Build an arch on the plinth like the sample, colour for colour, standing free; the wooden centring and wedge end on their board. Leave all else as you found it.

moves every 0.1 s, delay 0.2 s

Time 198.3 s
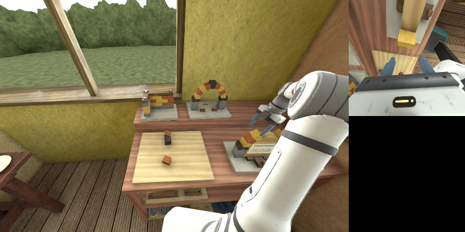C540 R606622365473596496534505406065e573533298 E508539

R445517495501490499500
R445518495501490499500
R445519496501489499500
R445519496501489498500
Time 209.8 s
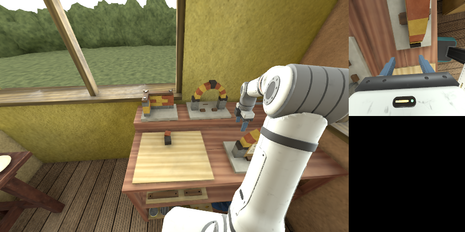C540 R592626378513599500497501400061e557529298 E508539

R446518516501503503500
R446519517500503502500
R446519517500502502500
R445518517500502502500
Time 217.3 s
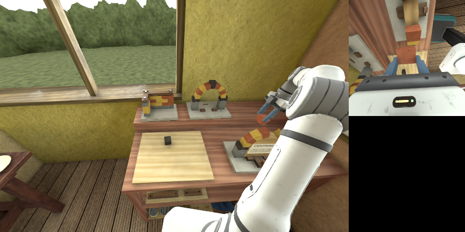C540 R621606373470595499500499400048e580539302 E508539

R542524490501498502500
R529531493500499502500
R515527496500499501500
R507519499
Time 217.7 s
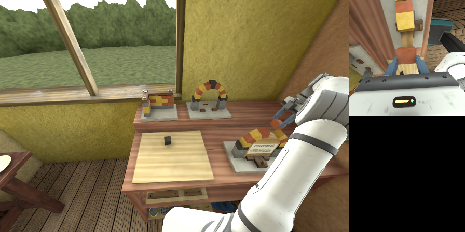C540 R637613369467594499502500400048e590545304 E508539

R503508499
R500503499
R500500500
hold
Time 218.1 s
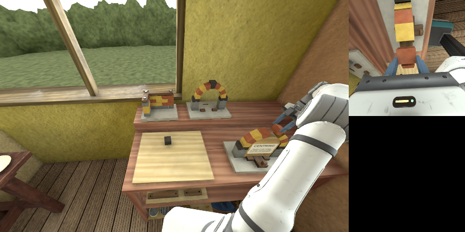C540 R640619368466594499503500400048e594549305 E508539

hold
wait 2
R500505500
R501510500
R502512499
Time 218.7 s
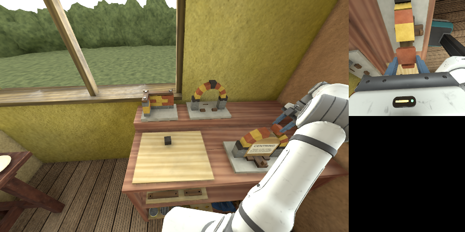C540 R640620368466594499503500400048e594549306 E508539

R503509499
R502507500
R502506500
R501504500
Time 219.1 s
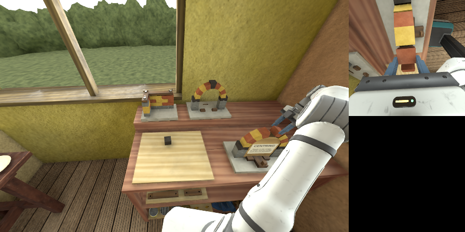C540 R641624368466594499503500400048e595550306 E508539

hold
hold
hold
R500500500500500500518
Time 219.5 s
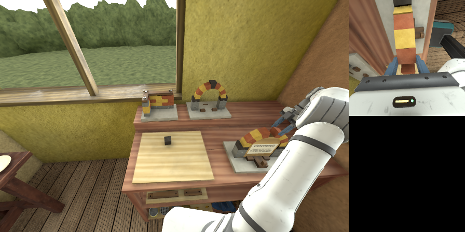C540 R642626368466594499503500400048e596551306 E508539

hold
hold
hold
hold
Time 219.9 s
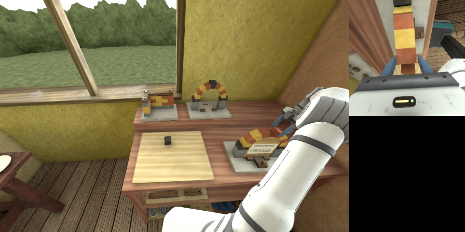C540 R642626368466594499503500400064e596551306 E508539

hold
R501493500
R501485500
R499472501501498500500
R492466502502495500500
R473474506504491498500
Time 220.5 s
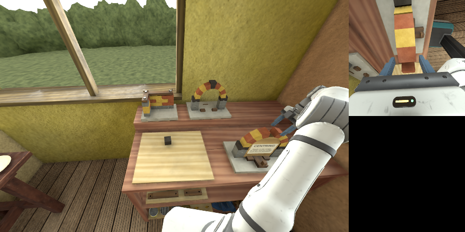C540 R642622368466594499503500400066e595550306 E508539

R454491508506487497500
R442505510507485497500
R442512509507484497500
R444515509507484497500
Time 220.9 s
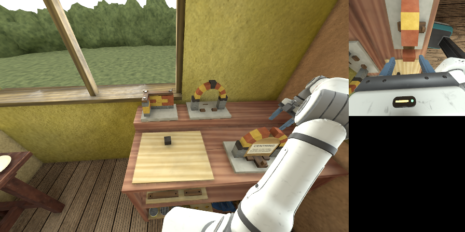C540 R629614371469595501517506402066e584541303 E508539

R443515509507484496500
R442515509507484496500
R443515509506484496500
R444515510506485497500
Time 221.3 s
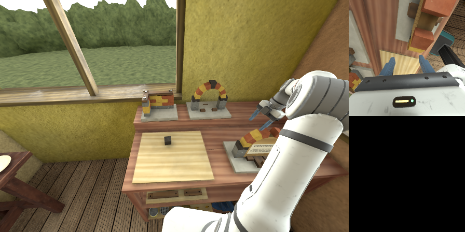C540 R609619374472596503536513408066e574535301 E508539

R444515510506485496500
R443515509506484496500
R443515509505484496500
R443515509505484496500
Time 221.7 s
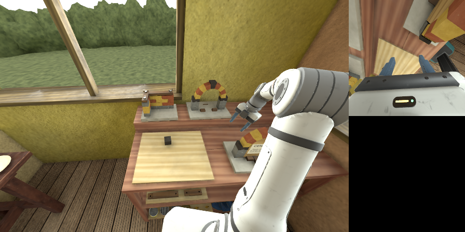C540 R583627378478597506559518421066e560530298 E508539

R443515509505484496500
R443515509505484496500
R443515509505484496500
R444516510505484496500
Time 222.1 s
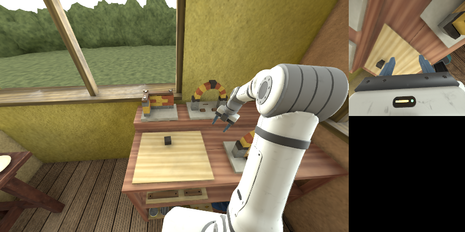C540 R563632381481598508574519436066e553529299 E508539

R443515509505484496500
R443515509504484495500
R443515509504484495500
R443516509504484495500
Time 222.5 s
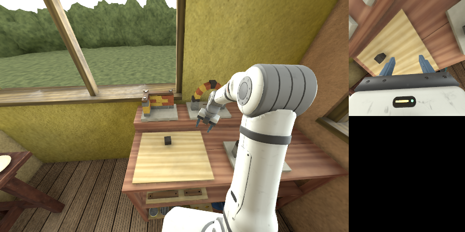C540 R540639385486598511588518455066e545530302 E508539

R444516509504484496500
R444517509504484495500
R445520510503484495500
R447525509503484495500
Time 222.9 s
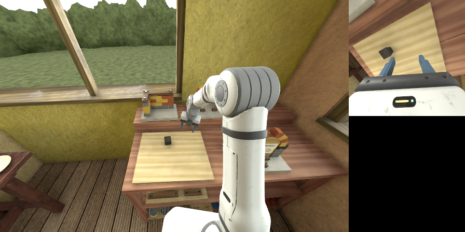C540 R517645389490599513597513477066e534533307 E508539

R451530508503484495500
R460535506503485495500
R469536505502486496500
R483530503501490497500
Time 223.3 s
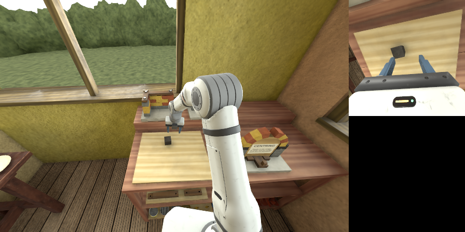C540 R496655392495599515600505500066e522539314 E508539

R493520501501495498500
R499510500
hold
R500501500
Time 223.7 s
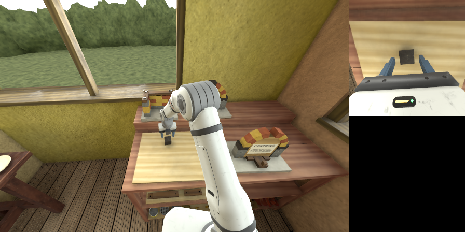C540 R487667394498599517599500514066e515547321 E508539

hold
hold
R500504500500499500500
R500509500
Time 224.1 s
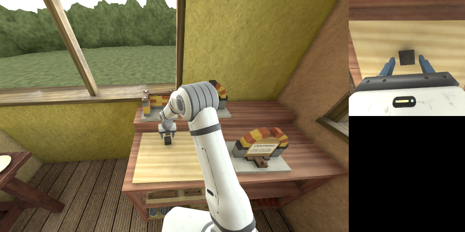C540 R487668394498598517599500514066e515547321 E508539

R500516500
R499521500
R500522499
R500519499
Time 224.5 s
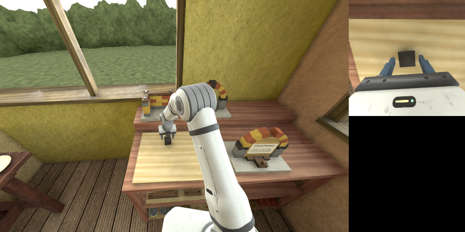C540 R487672394497599517599500515066e514549323 E508539

R500513499
R500509500500499501477
R500505500
R501503500500500500500
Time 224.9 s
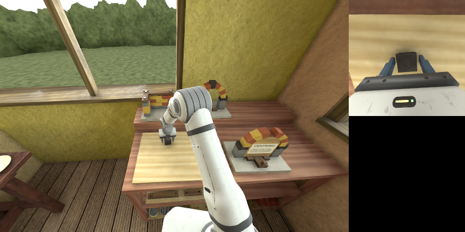C540 R487679394497599517599500515066e513553326 E508539

R500501500
hold
hold
R500500500500500500492
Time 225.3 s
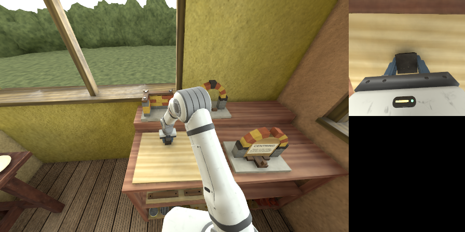C540 R487681394497599517599501515048e513554327 E508539

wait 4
R500494500
R500487500
R502473500500502500500
R507462498500504500500
R520457496499509500500
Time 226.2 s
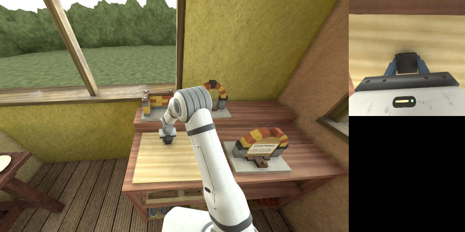C540 R487678394497599517599500515048e514551325 E508539

R534460494499514501500
R545467492498517501500
R550473491498517501500
R552477490498517500500
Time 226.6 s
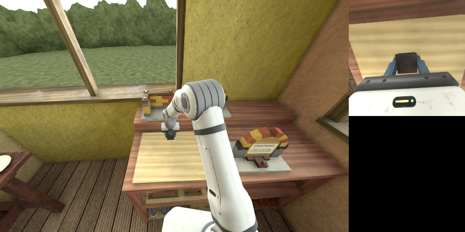C540 R494663392498599516600501504048e519543318 E508539

R553478491498517500500
R553479491498517500500
R553479491499517500500
R553479490499517499500
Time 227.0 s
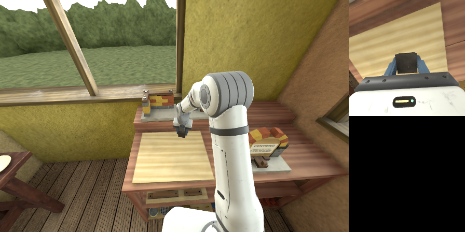C540 R517652388501599513597502477048e532534310 E508539

R553478490499517499500
R553479491499517499500
R553479491499517499500
R553479490499517499500
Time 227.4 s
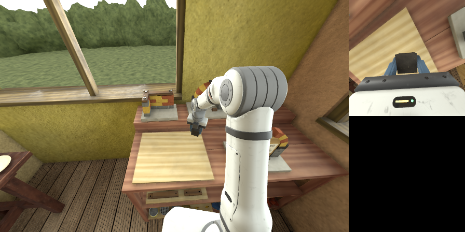C540 R536645385504599512590502457048e539531305 E508539

R553478491499517499500
R554479491499517499500
R554479491499517499500
R553479491500517499500
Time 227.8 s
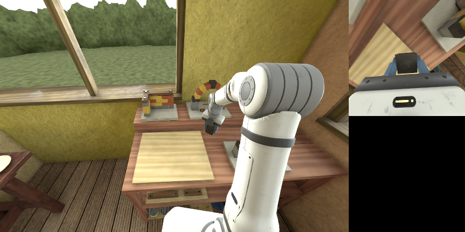C540 R560636381507599509576500435048e548528298 E508539

R553478491500517499500
R553478491500517499500
R553479491500517498500
R553479490500517498500
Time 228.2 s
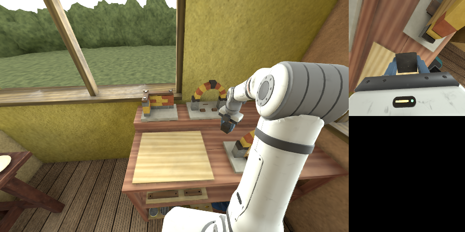C540 R582628377510599507558500419048e554527294 E508539

R553479490500517498500
R553478491501517498500
R553479491501517498500
R553479491501517498500
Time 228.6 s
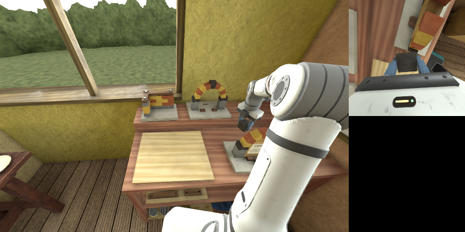C540 R603619373513599504537499407048e560527293 E508539

R553482491500516498500
R550489491501515498500
R543498492501514498500
R528505495501510499500
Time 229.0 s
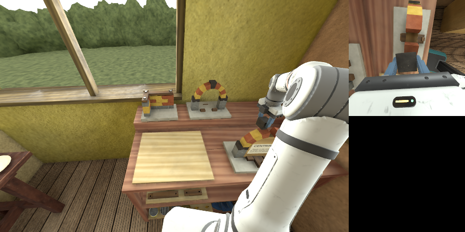C540 R625611370516599502515499401048e568530294 E508539

R513509498500505499500
R503507499
R500503499
hold
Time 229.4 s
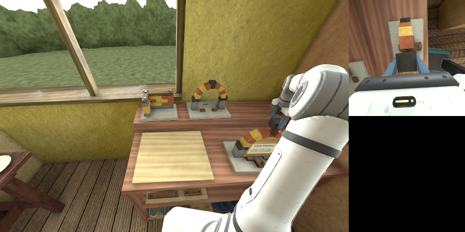C540 R634613368517599501503500400048e571532296 E508539

R500500500
hold
hold
hold
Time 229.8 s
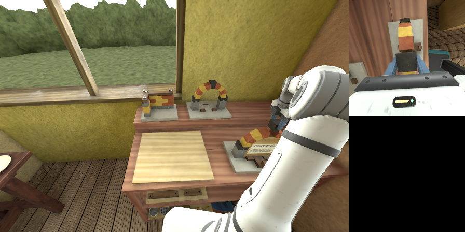C540 R635614368517598501503500400048e572532296 E508539

R500503500
R500507500
R500512500
R499514500
R499515500
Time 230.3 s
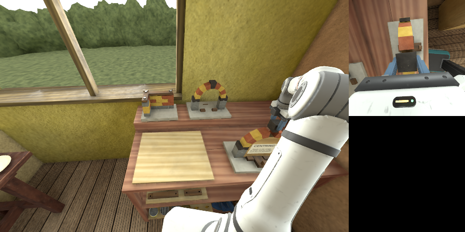C540 R635616368517598501503500400048e572532296 E508539

R499514500
R500512500
R500509499
R500506499
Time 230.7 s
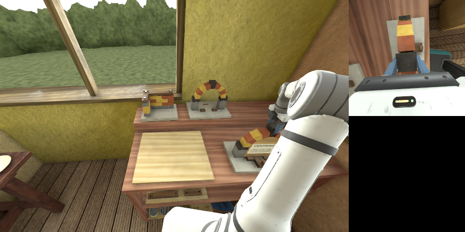C540 R635623368517598501503500400048e573533298 E508539

R500504499
R500502500
hold
hold
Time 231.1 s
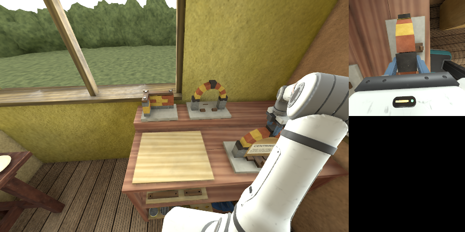C540 R635625368517598501503500400048e573534298 E508539

R500500500500500500517
hold
hold
hold
hold
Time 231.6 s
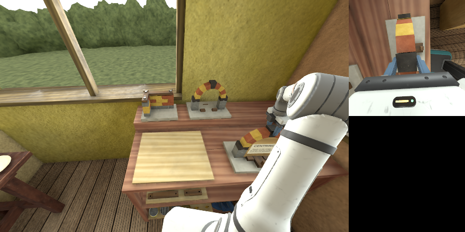C540 R635625368517598501503500400054e574534298 E508539

hold
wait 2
R499494500
R499486500
R498476499501502500500
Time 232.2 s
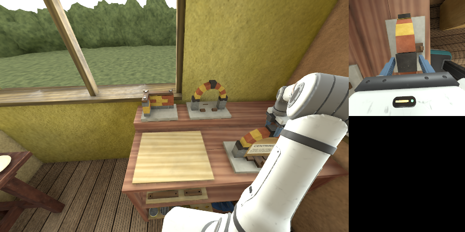C540 R635625368517598501503500400065e574534298 E508539

R497470497501505500500
R497469492502510501500
R498474485503515502474
R500486476504519503500
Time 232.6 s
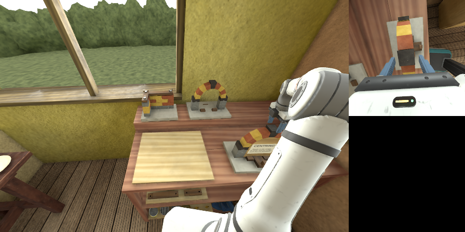C540 R634616368517598501498501400065e571532296 E508539

R501498470504520503500
R501508469504519502500
R502513469503519502500
R502516471503519503500
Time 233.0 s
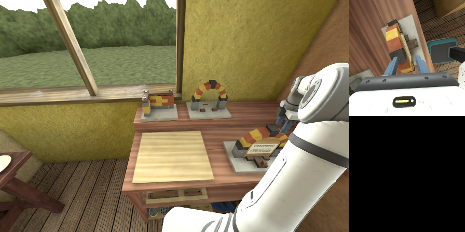C540 R634611358514599503473506404044e569528289 E508539

R503518472503519503500
R502522475503519503500
R502524478503519503500
R502527482503519503500
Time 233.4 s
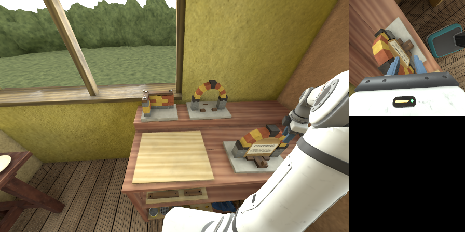C540 R635618346511599504448509415039e568526283 E508539

R502529486503519503500
R501532491502519503500
R500533495502519503500
R500533499502519503500
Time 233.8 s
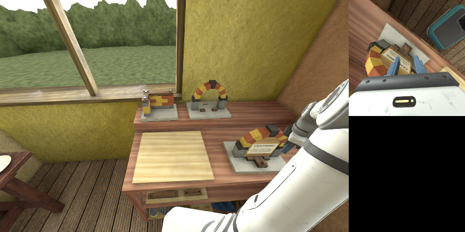C540 R636631339508600506425510435039e571527282 E508539

R500533502502519503500
R500533505502519504500
R500533507502519504500
R500532509502520504500
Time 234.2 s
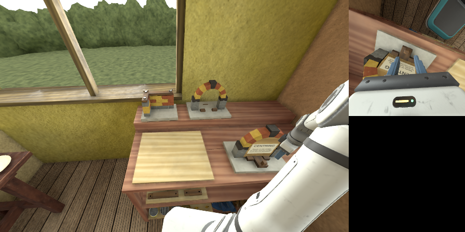C540 R636643339505600506411508454039e576529286 E508539

R499531511502519503500
R499530513502519503500
R499529513501518503500
R499523510501514503500
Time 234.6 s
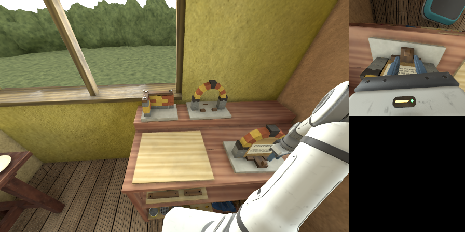C540 R635657344502600508401503483039e584536294 E508539

R500516507501508502500
R500508503
R500503502500501500500
hold
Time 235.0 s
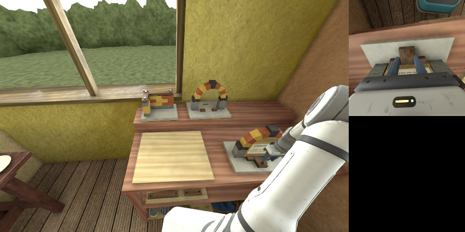C540 R635665347500600509400500497039e588540298 E508539

hold
hold
R500506500
R499512500
R499519501
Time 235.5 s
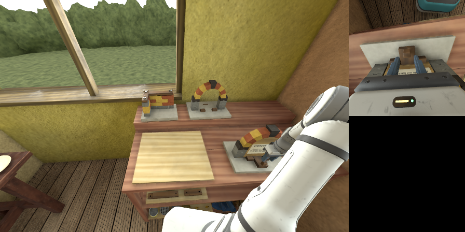C540 R635665347500600509400500497039e588540298 E508539

R500520501
R500518500500501501500
R500513499500501501461
R500507499500500500500
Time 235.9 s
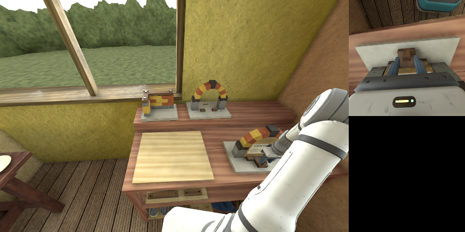C540 R635672348500600509400500497039e591544301 E508539

R500504500
hold
hold
hold
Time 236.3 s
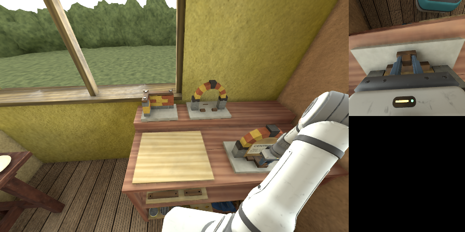C540 R635675348500600509400500498023e592545302 E508539

hold
R500500498
R500500495
R500500491
R500500489
R501500489
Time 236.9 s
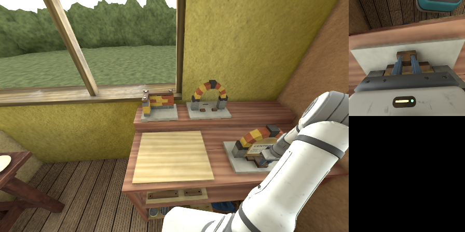C540 R635675347500600509400500498022e592545301 E508539

R501500489
R500500489
R500500490
R500500490
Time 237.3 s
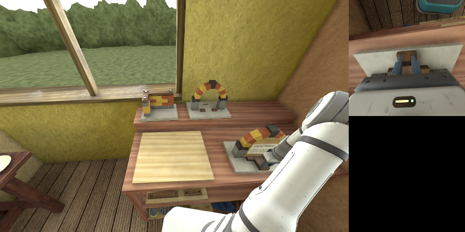C540 R635675343500600509400500498022e593544300 E508539

R501500489
R501500489
R500500489
R500500488
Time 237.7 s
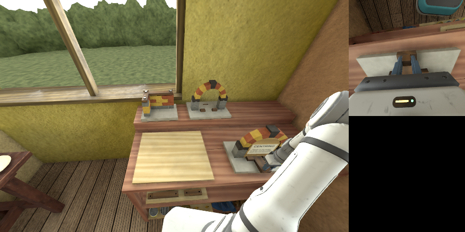C540 R636675338500600509400500497022e593543297 E508539

R500500486
R501500483
R500500481
R500498480
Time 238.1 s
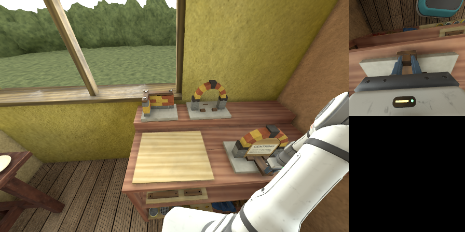C540 R636675334500600509400500497022e593542295 E508539

R501495481
R500492487
R500490494
R500491499
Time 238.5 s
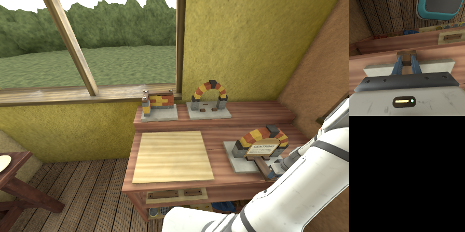C540 R636675326500600509400500498022e593540291 E508539

hold
hold
hold
hold
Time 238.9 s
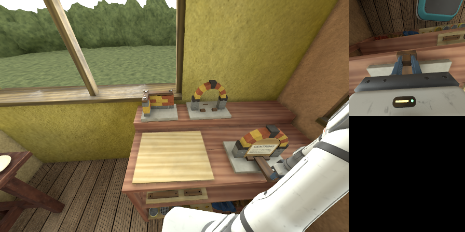C540 R636672325500600509400500498022e591538289 E508539

R500499502
R499499505499501500500
R499499507
R499499508
R500499508
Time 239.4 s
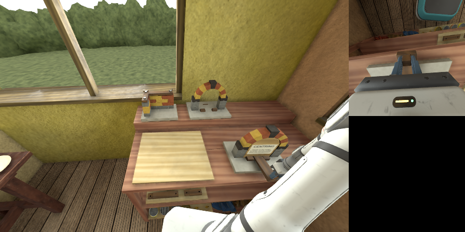C540 R636672326500600508400500498022e591538290 E508539

R500499509500500500500
R500500511
R500500513
R500500514
